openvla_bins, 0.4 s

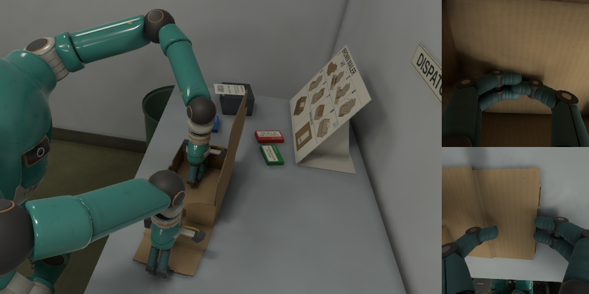R -123 247 886, -9 72 69, -24 66 -72, 48, tips 0 -32 130, 12 33 132, -12 33 132. L -74 99 1122, -11 81 57, -22 54 -81, 0, tips 0 4 125, 12 0 126, -12 0 126. Base. Camera 1537, 12 -81 -58

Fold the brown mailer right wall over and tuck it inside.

134 98 122 135 130 128 71 128 128 128 128 127 127 128 127 128 128 128 128 128 128 128 0 128 128 128 128 128 128 128 128 128 128 128 128
